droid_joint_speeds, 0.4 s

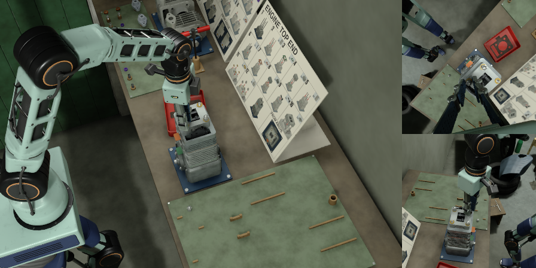R joints 13 18 34 113 -13 52 -121, 440 116 254, 1 0 -100, 51 86 0, 21. Torso joints 401. Base. Camera 258 -830 1469, 14 58 -80, 95 -31 -7

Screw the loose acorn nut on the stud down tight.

[0.09, 0.02, 0.11, 0.00, -0.05, 0.01, -0.55, 1.00, 0.000, 0.000, 0.000, 0.000]
